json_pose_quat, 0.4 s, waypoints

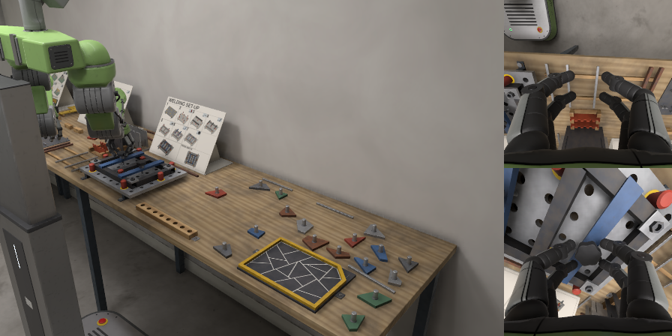R 441 258 101, 0 0 -100, -55 83 0, 35, tips 18 -26 147, 18 26 147, -18 25 147, -18 -25 147. L 276 552 155, -1 0 -100, 2 100 0, 39, tips 18 27 146, 18 -28 146, -18 -27 146, -18 27 146. Base. Camera -631 -1396 873, 70 58 -41, 64 -77 0
{"right": {"position": [0.441, 0.258, 0.101], "rotation": [0.000, 0.289, -0.957, -0.002], "gripper": 0.035, "thumb": [0.018, -0.026, 0.147], "index": [0.018, 0.026, 0.147], "middle": [-0.018, 0.025, 0.147], "ring": [-0.018, -0.025, 0.147]}, "left": {"position": [0.276, 0.552, 0.155], "rotation": [0.003, -0.011, -1.000, 0.001], "gripper": 0.039, "thumb": [0.018, 0.027, 0.146], "index": [0.018, -0.028, 0.146], "middle": [-0.018, -0.027, 0.146], "ring": [-0.018, 0.027, 0.146]}, "base": [0.000, 0.000, 0.000]}

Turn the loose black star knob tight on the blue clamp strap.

{"right": {"position": [0.441, 0.258, 0.102], "rotation": [-0.003, 0.704, -0.710, -0.001], "index": [0.018, 0.026, 0.146], "middle": [-0.018, 0.026, 0.146]}, "left": {"rotation": [0.001, -0.014, -1.000, -0.001], "gripper": 0.038, "ring": [-0.018, 0.026, 0.146]}}
